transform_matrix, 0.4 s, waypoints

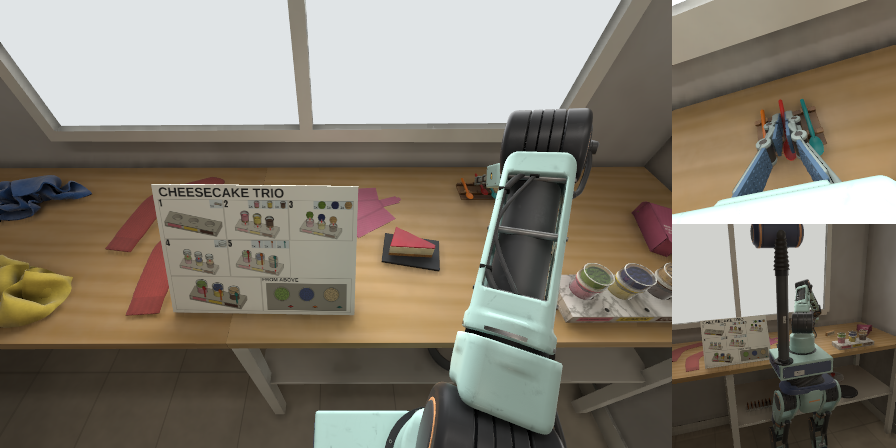R 753 -322 908, 71 1 -70, 0 -100 -1, 7. Base. Camera 0 135 1534, 67 0 -74, 0 -100 0
matrix: 0.702 -0.001 0.712 0.753 -0.008 -1.000 0.006 -0.322 0.712 -0.009 -0.702 0.908; gripper: 0.007
base: 0.000 0.000 0.000

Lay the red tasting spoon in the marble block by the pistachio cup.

matrix: 0.640 0.289 0.712 0.742 0.404 -0.915 0.008 -0.324 0.653 0.282 -0.702 1.011; gripper: 0.004
